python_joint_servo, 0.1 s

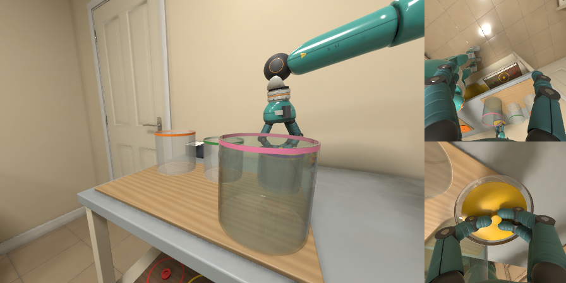R joints 98 96 -94 102 -80 82 -35, 409 -463 982, -5 -10 -99, -51 -85 12, 8, tips 0 -14 129, 12 12 131, -12 11 131. L joints 133 79 -83 94 -55 112 44, 388 268 1271, 0 0 -100, 100 -8 0, 126, tips 0 75 145, 12 -74 147, -12 -74 147. Torso joints 476. Base. Head -35 10. Camera 184 -54 1085, 81 -56 -18, -57 -82 0
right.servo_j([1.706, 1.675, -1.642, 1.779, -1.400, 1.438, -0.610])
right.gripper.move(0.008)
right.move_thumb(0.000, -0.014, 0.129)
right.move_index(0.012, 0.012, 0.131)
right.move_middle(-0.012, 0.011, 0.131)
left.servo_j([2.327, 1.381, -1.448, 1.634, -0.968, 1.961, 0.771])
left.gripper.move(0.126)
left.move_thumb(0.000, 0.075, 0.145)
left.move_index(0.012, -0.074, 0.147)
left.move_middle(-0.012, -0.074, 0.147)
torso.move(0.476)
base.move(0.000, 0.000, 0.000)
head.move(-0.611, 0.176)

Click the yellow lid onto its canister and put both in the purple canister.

right.servo_j([1.703, 1.676, -1.642, 1.782, -1.401, 1.436, -0.608])
right.gripper.move(0.000)
right.move_thumb(0.000, 0.003, 0.117)
right.move_index(0.012, -0.004, 0.120)
right.move_middle(-0.012, -0.003, 0.121)
